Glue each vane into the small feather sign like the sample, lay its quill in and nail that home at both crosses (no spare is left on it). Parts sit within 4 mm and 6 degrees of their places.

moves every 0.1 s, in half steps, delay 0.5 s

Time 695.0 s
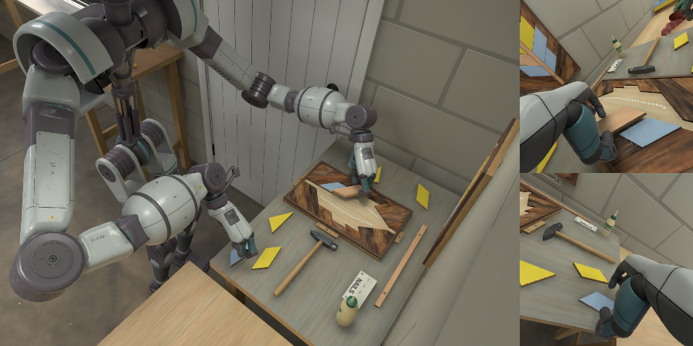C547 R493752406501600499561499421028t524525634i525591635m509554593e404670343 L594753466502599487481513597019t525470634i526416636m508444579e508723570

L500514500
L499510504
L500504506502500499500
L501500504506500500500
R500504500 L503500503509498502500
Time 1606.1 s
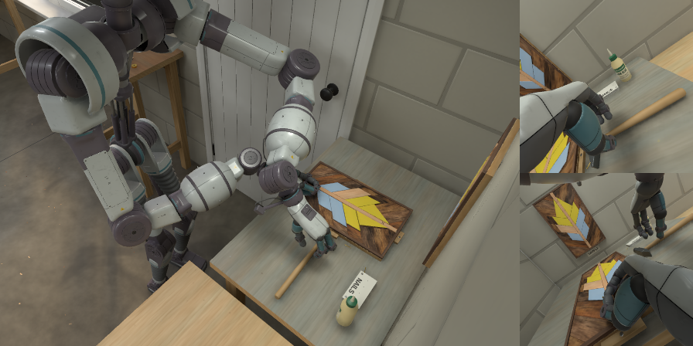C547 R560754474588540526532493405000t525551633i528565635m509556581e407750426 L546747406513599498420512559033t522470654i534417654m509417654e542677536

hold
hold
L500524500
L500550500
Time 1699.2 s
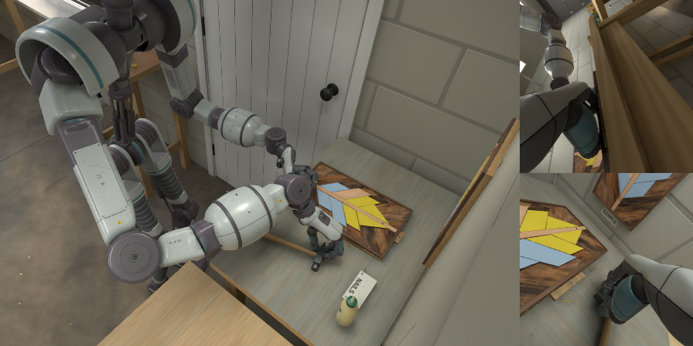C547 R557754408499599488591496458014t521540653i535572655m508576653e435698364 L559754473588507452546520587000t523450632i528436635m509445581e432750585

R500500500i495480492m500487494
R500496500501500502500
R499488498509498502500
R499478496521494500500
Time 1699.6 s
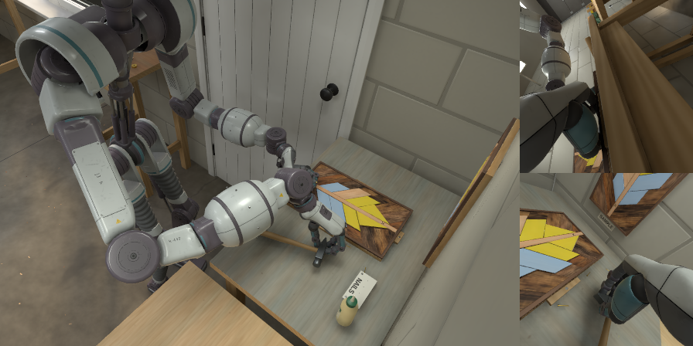C547 R557749408499599488591496458014t521539653i535571655m508576653e435696363 L559754473588507452546520587000t523450632i528436635m509445581e432749585

R498468494529490498500
R498464494533488499500
R501462496537488497500
R502464499537488497500t506537485e468486478
R500468506537488497500e474488483
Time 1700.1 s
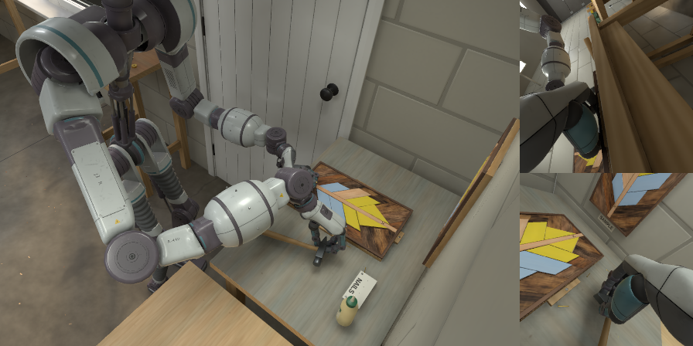C547 R557747408499600495592499460014t521539653i534572655m509576653e433695362 L559754473588507452546520587000t523450632i528436635m509445581e432749585

R501470510537488497500e478494488
R500472515539488497500e481502493
R501474518539488497500e484506496
R502474520537488497500
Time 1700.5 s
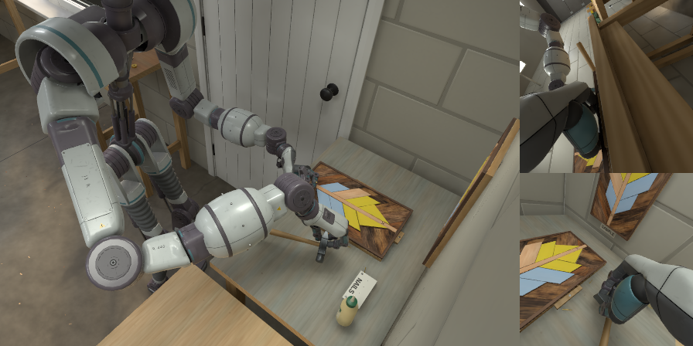C547 R557739408501598520595506469014t520539653i534571655m509576653e427693357 L559754473588507452546520587000t523450632i528436635m509445581e432749585

R504474520537488497500
R504478522537488497500
R502480522537488497500
R502478522537488497500
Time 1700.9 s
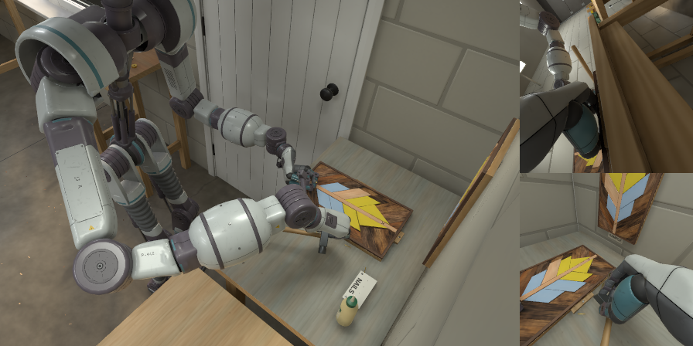C547 R557733413500589545598510480014t520539653i533571655m509576653e423692355 L559754473588507452546520587000t523450632i528436635m509445581e432749585

R503482524537488497500t510537485i497483493m498484494
R504484526537488497500
R505486530535488498500
R505484538535488498500
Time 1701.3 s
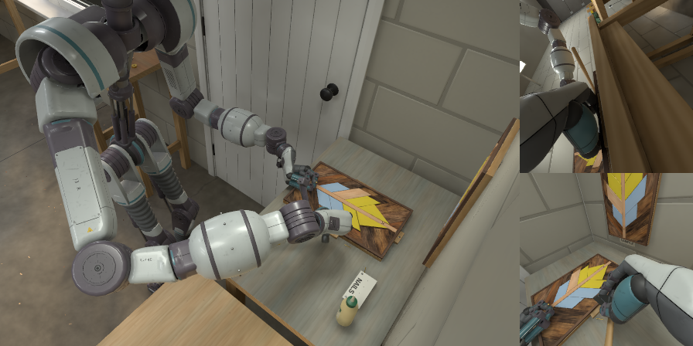C547 R558727418497574567599511492013t518540653i533570654m510578653e422696357 L559754473588507452546520587000t523450632i528436635m509445581e432749585

R504484549535488498500t512537484
R506484563537488497500
R508486577537488497500e524544553
R509492585535488498500m499482492
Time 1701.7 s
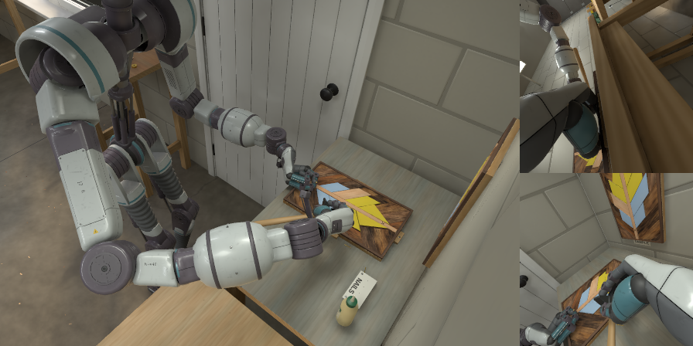C547 R558723425491554583599509505013t518540653i534569654m509578654e424704363 L559754473588507452546520587000t523450632i528436635m509445581e432749585

R507496588535488498500
R508498589535488498500
R509496585535490498500
R507496571529492500500
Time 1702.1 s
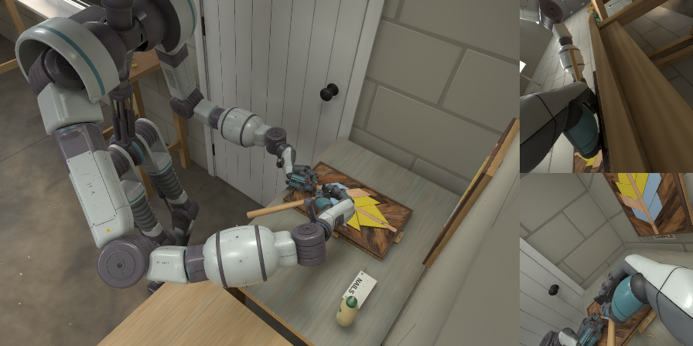C547 R558718438484531594599504516013t518540653i534569654m509579654e428713374 L559754473588507452546520587000t523450632i528436635m509445581e432749585

R505498551521494500500
R502498527510496499500t512537484
hold
hold
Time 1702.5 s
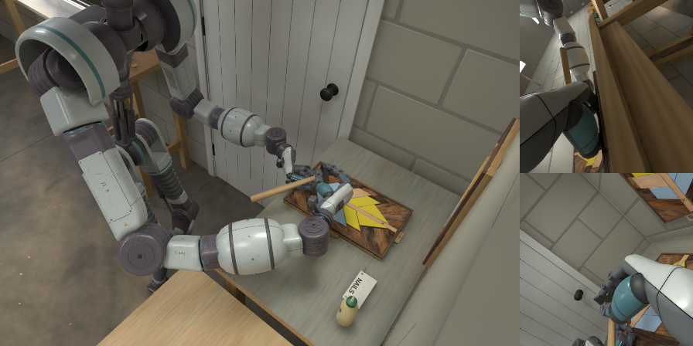C547 R559716457476507597597496524013t518540653i534569654m509578654e434724390 L559754473588507452546520587000t523450632i528436635m509445581e432749585

hold
R500498500496500507500t513536484e501488483
R502496499494498514500
R501494498491498519500
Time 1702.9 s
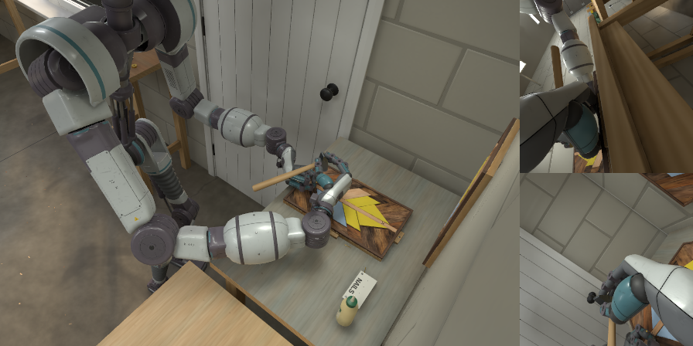C547 R560715464473498596596493527013t519540653i534570655m509578654e436727397 L559754473588507452546520587000t523450632i528436635m509445581e432749585

R502498499489498520500
R502496499491498517500
R502494499493498512500
hold
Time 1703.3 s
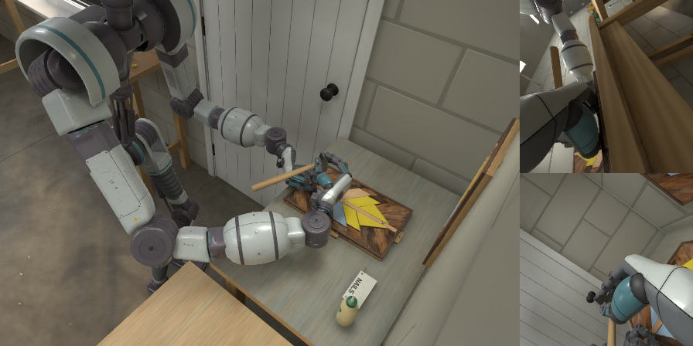C547 R560715464472499596596498528013t520541653i534570655m509578654e437725394 L559754473588507452546520587000t523450632i528436635m509445581e432749585

R500498500499500502500
hold
hold
R500444492
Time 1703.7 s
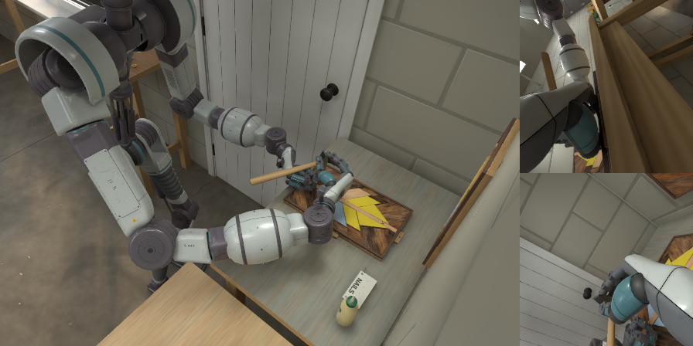C547 R560715464471502596595511529013t521541653i534570655m509578654e438721389 L559754473588507452546520587000t523450632i528436635m509445581e432749585

R500396485e509464460
R498414488e509466466
R499498498e501496496 Lt502498499
R505630517e493542546
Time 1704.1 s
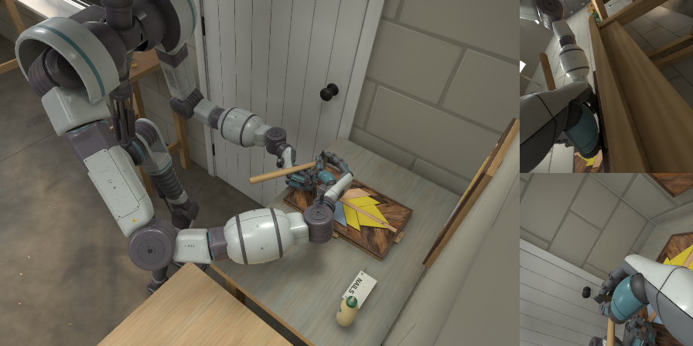C547 R560714464471502596595512529013t522541653i534570655m509578654e438721389 L559754473588507452546520587000t523450632i528436635m509445581e432749585

R508740533e497570588
R502708535e501560579
Rt507535485i496481492e501522531
R500442492t500535486i496480492m498484493 L502502499
